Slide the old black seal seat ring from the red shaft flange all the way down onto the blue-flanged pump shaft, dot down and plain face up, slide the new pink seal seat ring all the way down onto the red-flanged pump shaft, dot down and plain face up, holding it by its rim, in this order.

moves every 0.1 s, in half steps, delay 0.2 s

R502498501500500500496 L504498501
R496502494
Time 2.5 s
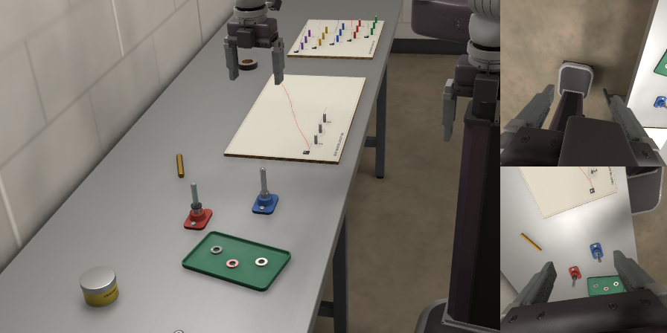C531 R490647585499600500592501461094e525529582 L580636482500600500408500539094e617525506

R486510485500498500488
R472522470
R456532454500496500490
R444538444
R439540440499496502490
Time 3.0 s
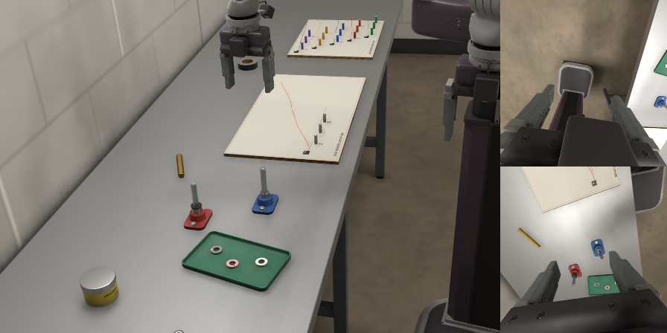C531 R485651580500600501592500462071e522533579 L580636482500600500408500539094e617525506

R440542439499494502500
R440542439497494501490
R437542440497496501500
R437542440499496502493
R444544444499494502500
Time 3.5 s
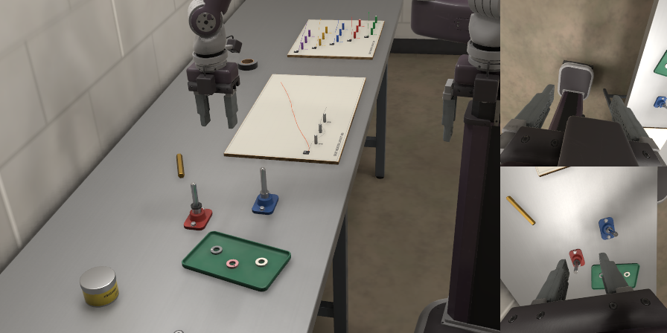C531 R468663563501600500594499466051e511549569 L580636482500600500408500539094e617525506

R455546452
R467548464497498503500
R480548479
R490540491
R497530497
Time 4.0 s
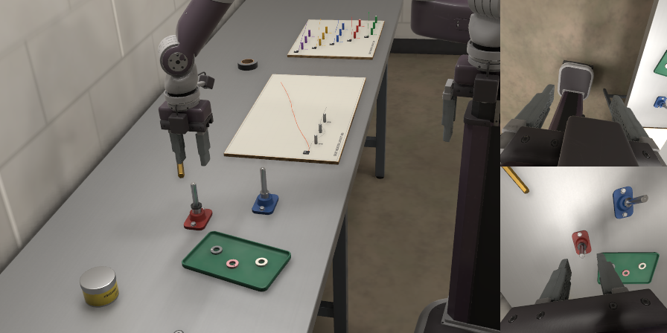C531 R455677550501600500595499469044e505571561 L580636482500600500408500539094e618525506

R500522500
R502514501
R504506501
hold
R502498501
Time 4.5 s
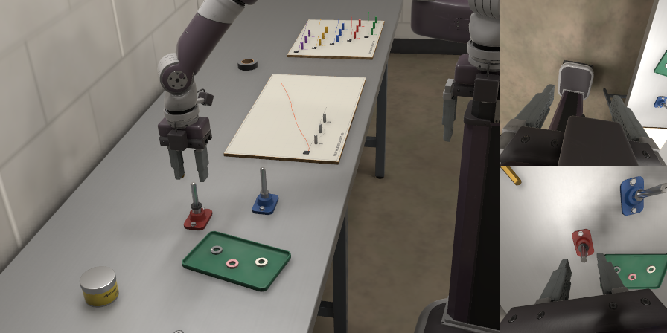C531 R453684549500600500595500469044e505581560 L580636482500600500408500539094e618525506

hold
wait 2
R504496501
R506494502
hold
hold
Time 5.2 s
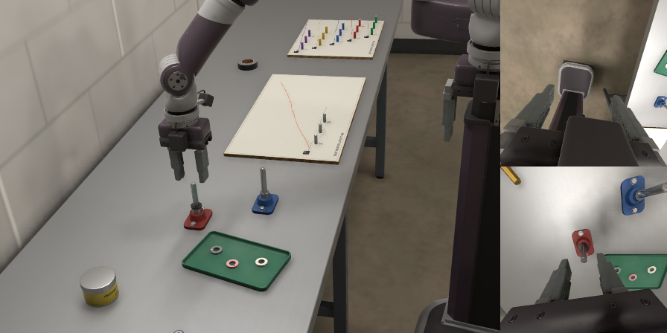C531 R453684549500600500595500469044e505581560 L580636482500600500408500539094e618525506

hold
R502514501
R502536501
R502554501
R502562501
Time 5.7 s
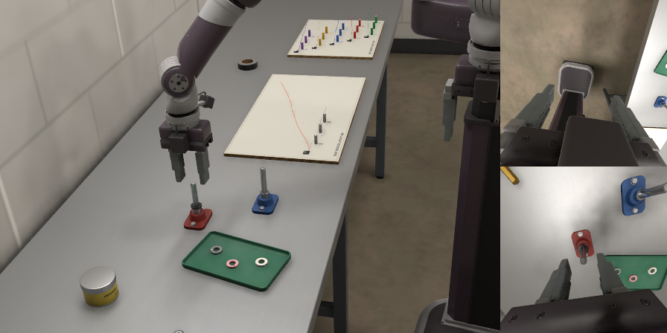C531 R454685549500600500595500469044e505582560 L580636482500600500408500539094e618525506

R504554501
R502540501
R504526501
R504516501
R502508501
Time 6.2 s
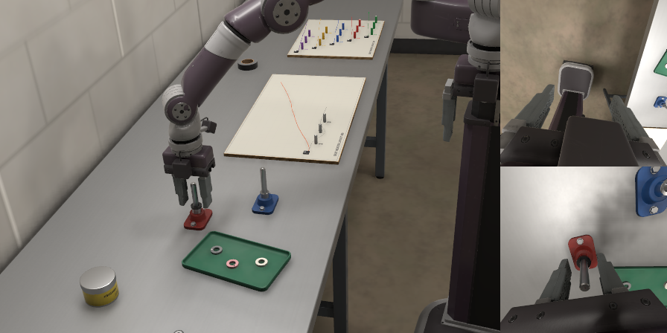C531 R454701549501600500595499469044e507600561 L580636482500600500408500539094e618525506

hold
hold
R504496501500498500473
hold
hold
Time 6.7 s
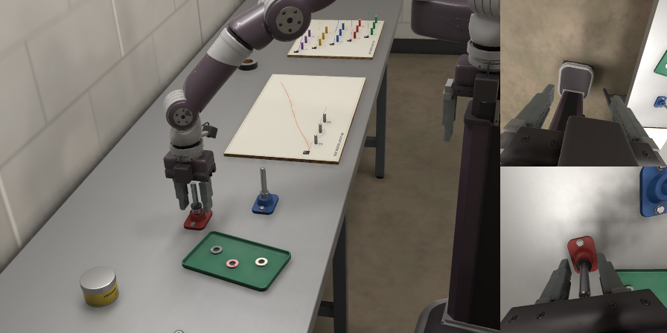C531 R453703549500600500595500470042e508604561 L580636482500600500408500539094e618525506

hold
R504494501
R504484501500500500493
R502470501500500500504
R504448501
R504428501
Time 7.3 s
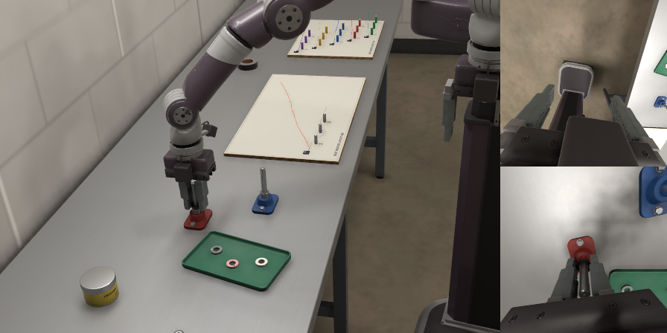C531 R453702549500600500595500470023e507602561 L580636482500600500408500539094e618525506

R504418501
R506418502
R527432509501502498500
R552448515
R577472523
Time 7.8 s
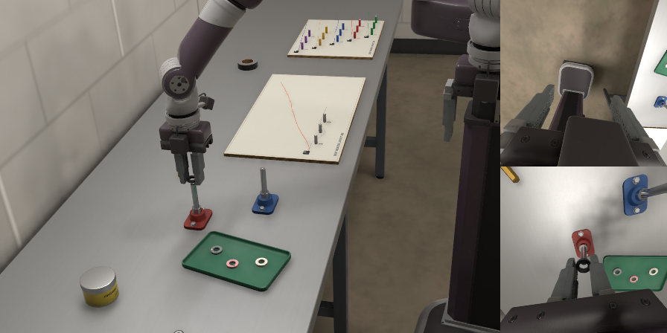C531 R454684549500600500595500470023e505580560 L580636482500600500408500539094e617525506

R596494529501502498500
R603504531
R601506531501502498500
R590510527
R575514522501502498500
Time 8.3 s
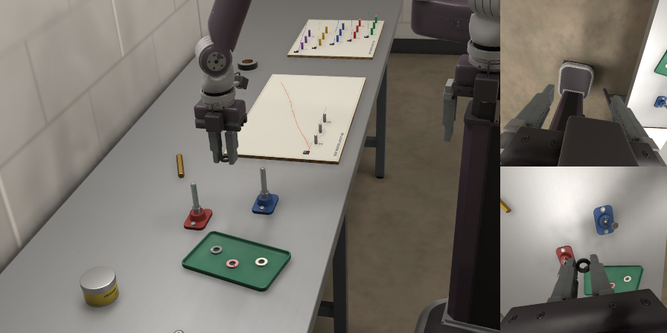C531 R474678555499600500595500469023e510561562 L580636482501600500408500539094e617525506

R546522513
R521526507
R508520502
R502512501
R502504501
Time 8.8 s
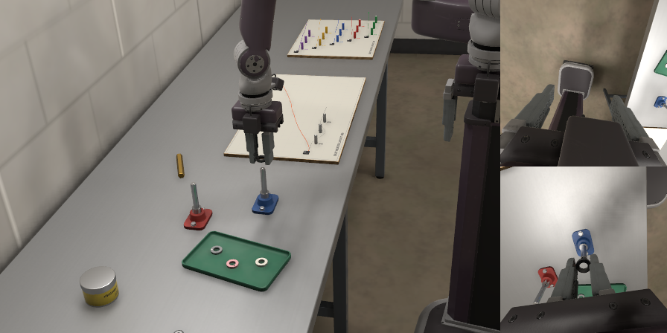C531 R490684559501600500595499467023e512561564 L580636482500600500408500539094e617525506

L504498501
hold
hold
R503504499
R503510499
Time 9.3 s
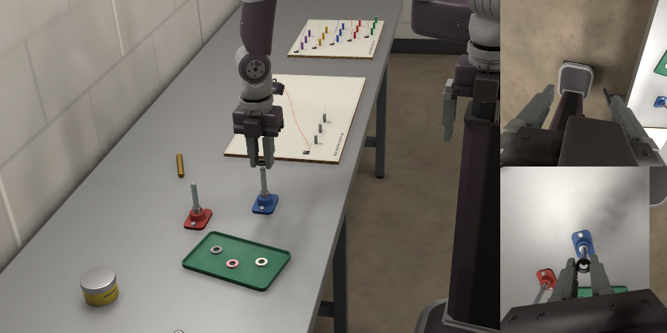C531 R490686559500600500595500467023e512562564 L580636482500600500408500539094e617525506

R503510499
R502508501
R502508501
R504512501
R504522501
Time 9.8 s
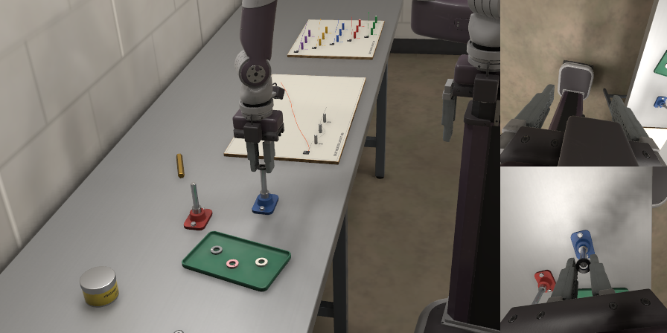C531 R490688559501600500595499467023e511565563 L580636482500600500408500539094e617525506

R502532501
R504540501
R504542501
R502534501
R502524501
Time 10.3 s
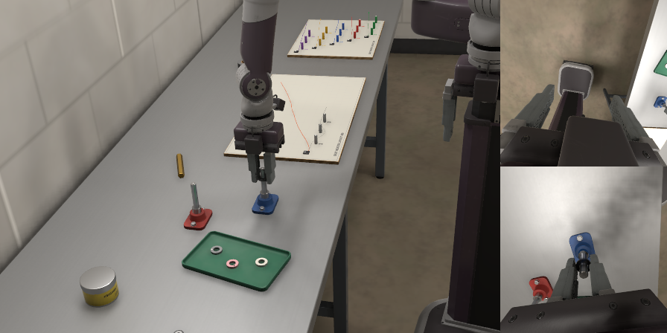C531 R490695559501600500595499467023e510572563 L580636482500600500408500539094e617525506

R502514501
R504508501
hold
R502500501
hold
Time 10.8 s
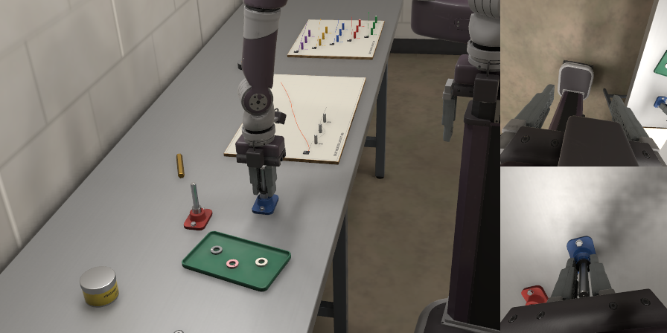C531 R490703559500600500595499467023e510579563 L580636482500600500408500539094e617525506

hold
R502500501499500502515
hold
hold
hold
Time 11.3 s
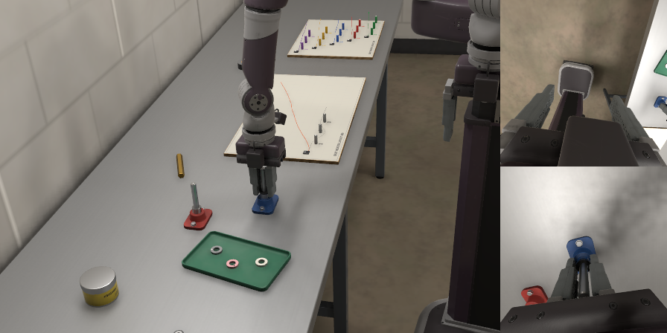C531 R490703559500600500595500467027e510579563 L580636482500600500408500539094e617525506

R503490503
R504478501
R502460501
R502438501
R504424501
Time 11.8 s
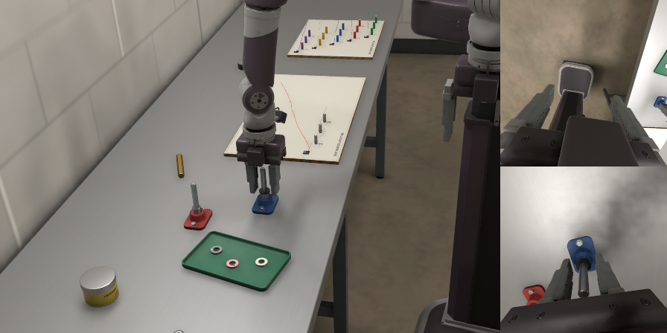C531 R490702559500600500595500467038e510577563 L580636482500600500408500539094e617525506

R502420501
R497430489501498498500
R488444465501496498500
R480468437501492498500
R475494414501490498500
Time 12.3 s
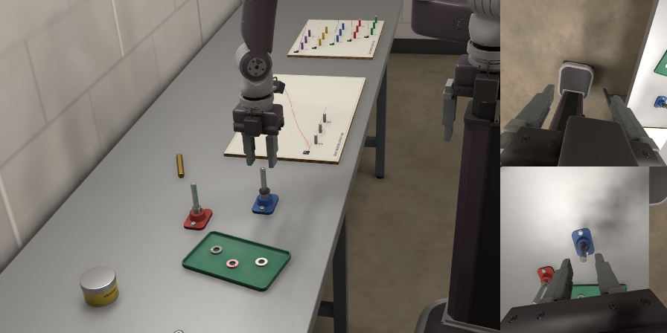C531 R490683558499600500595500468038e513560563 L580636482500600500408500539094e617525506

R468508404500488500500
R468512399499488502500
R469514402497488501500
R470514404497488501500
R474522412497488501500
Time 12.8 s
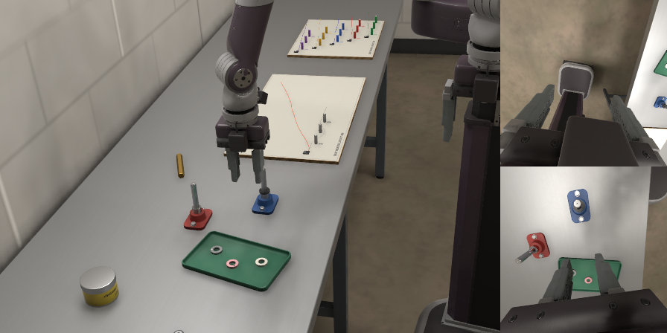C531 R482681535500600501597500477038e514563548 L580636482500600500408500539094e617525506

R480534426497490501500
R484542446497494501500
R490546465497496501500
R494546479
R499542489
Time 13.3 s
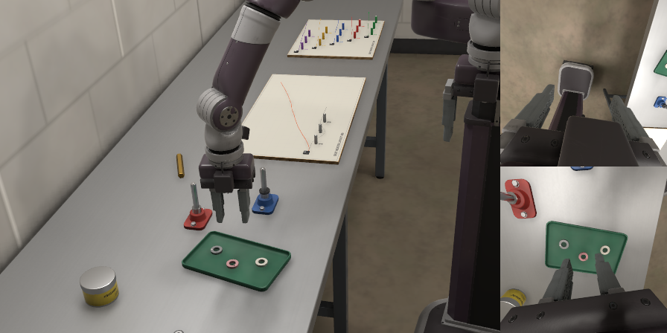C531 R475689513500600501599500486038e515580537 L580636482500600500408500539094e617525506

R501536496
R502532501499498502500
R502526501
R502516501
R502508501
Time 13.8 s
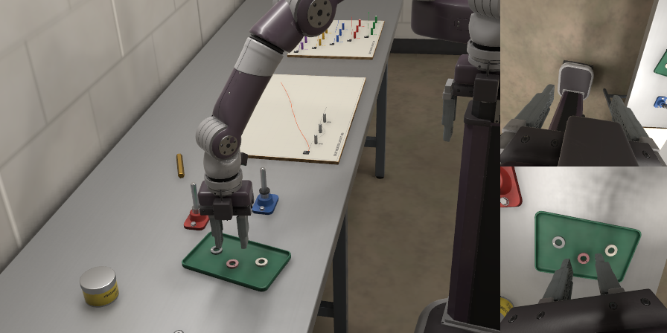C531 R474700510500600500599500487038e517595536 L580636482500600500408500539094e617525506

hold
hold
hold
R503508499
R499520496
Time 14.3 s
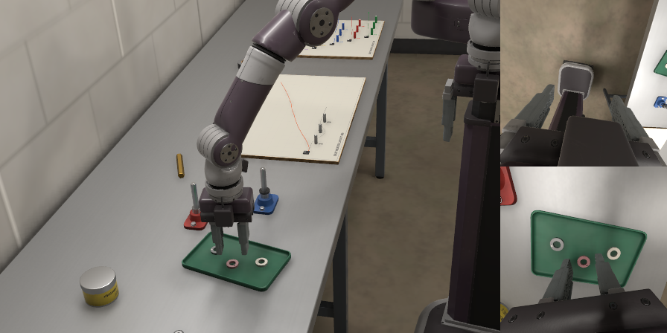C531 R474703510500600500599500488038e517598537 L580636482500600500408500539094e617525506

R499522497
R501518498
R502514501
R504510501
hold
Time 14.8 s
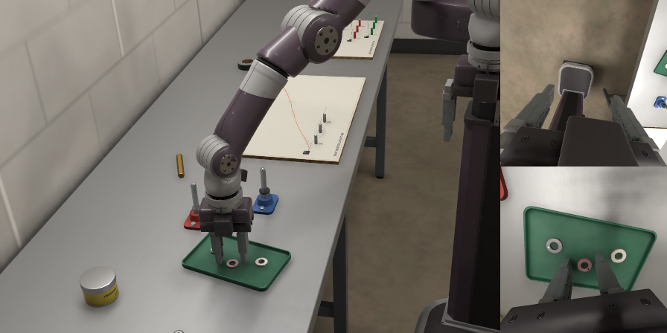C531 R473709509500600500599500488038e519607538 L580636482500600500408500539094e617525506

hold
hold
R503498503500500500479
hold
hold
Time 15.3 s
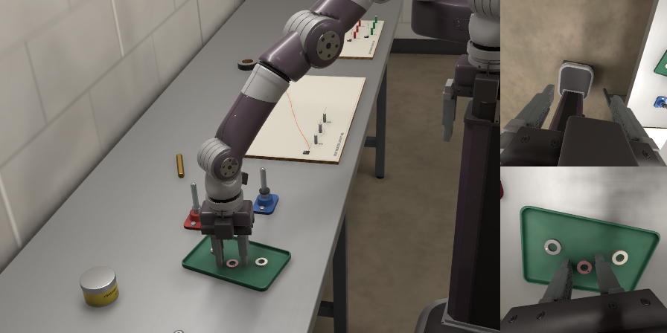C531 R473710509500600500599500488037e520609538 L580636482500600500408500539094e617525506

hold
R502494501
R502482501500500500493
R504466501500500500504
R506444502500500500500
R503422503
R498410512503494503500
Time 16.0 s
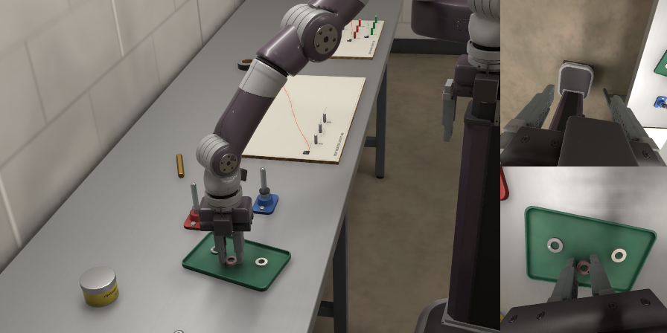C531 R473707509500600500599500488023e518604537 L580636482500600500408500539094e617525506

R493410521508488507500
R488426532512480508500
R481448540515474511500
R477470545518472514500
R476484547520470517500
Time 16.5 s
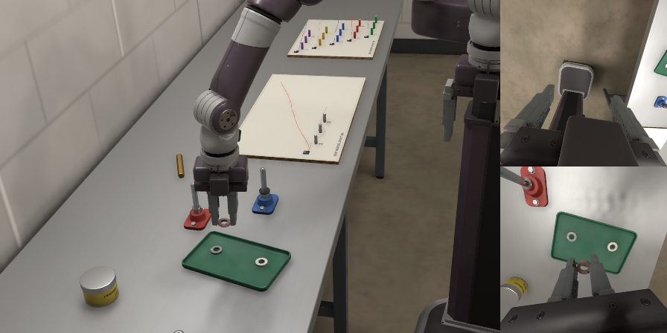C531 R471685513494600504600506497023e516578536 L580636482500600500408500539094e617525506

R477490545520470515500
R479490546521472513500
R476490547521472513500
R476488547523472514500
R476488547525472514500
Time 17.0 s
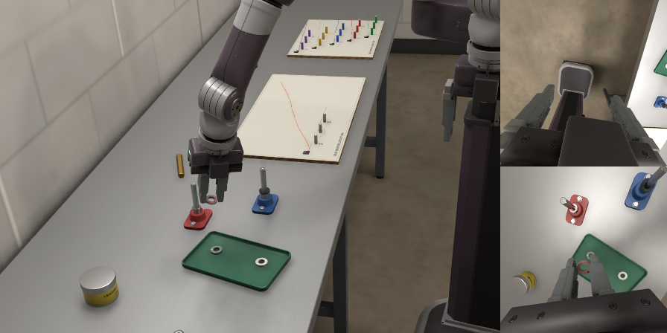C531 R464681525478596517595517526023e516573538 L580636482500600500408500539094e617525506

R477488545525472512500
R477488545526474511500
R477488545526474511500
R476488547526474511500
R476488547529476509500
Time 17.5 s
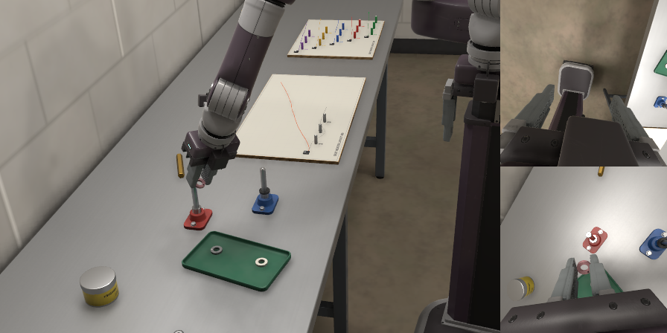C531 R457678537462588530582517554023e517573541 L580636482500600500408500539094e617525506

R477488545529476509500
R480490544529478507500
R481502538525482506500
R486516529520484504500
R494526517513490504500
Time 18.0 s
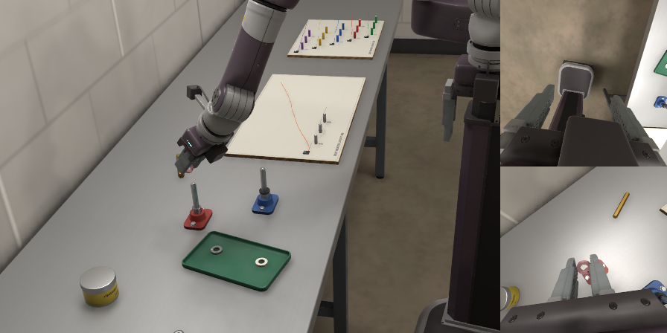C531 R451676548449577539568508573023e517576544 L580636482500600500408500539094e617525506

R499530508
R501522503
R502512501
R502504501
hold
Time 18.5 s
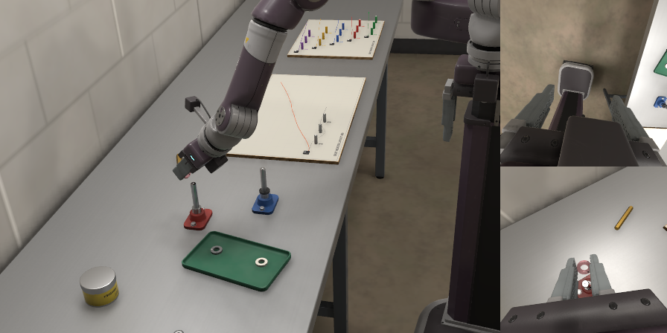C531 R448682553443570544561500579023e517585545 L580636482500600500408500539094e617525506

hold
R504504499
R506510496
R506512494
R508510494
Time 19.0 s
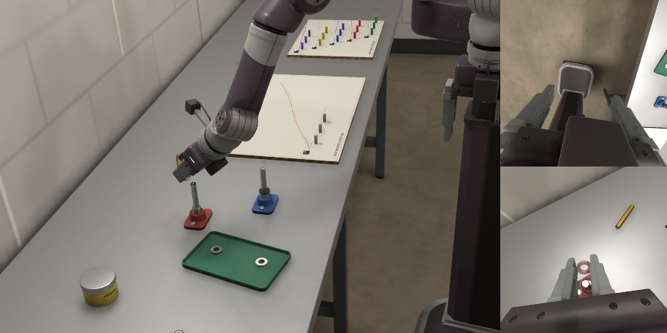C531 R448683553443570544561500579023e517587545 L580636482500600500408500539094e617525506

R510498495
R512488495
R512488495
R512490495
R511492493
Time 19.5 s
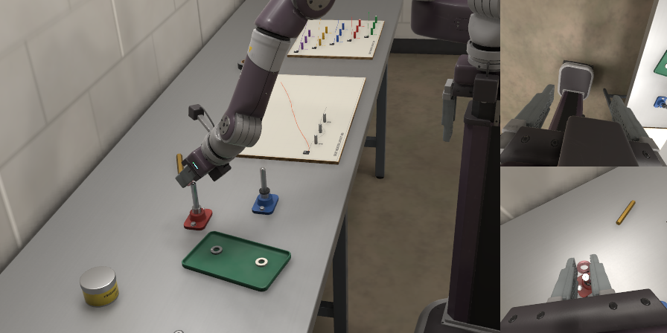C531 R450685551443569544561500579023e518588544 L580636482500600500408500539094e617525506

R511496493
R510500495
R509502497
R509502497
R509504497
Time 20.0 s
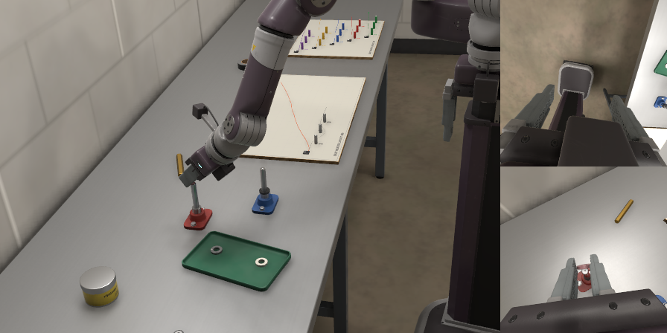C531 R452684549443569544561500579023e519587542 L580636482500600500408500539094e617525506

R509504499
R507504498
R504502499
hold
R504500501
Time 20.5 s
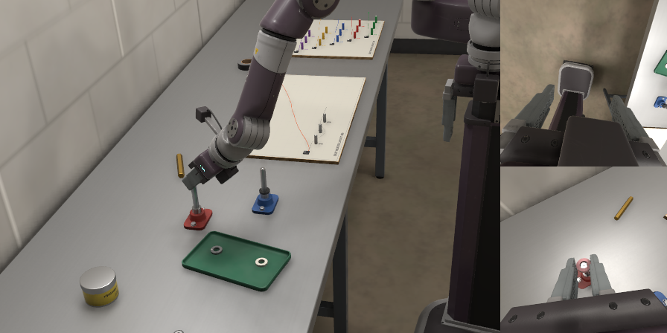C531 R453686548443569544561500579023e519588542 L580636482500600500408500539094e617525506

hold
hold
hold
R501498503
R501502503
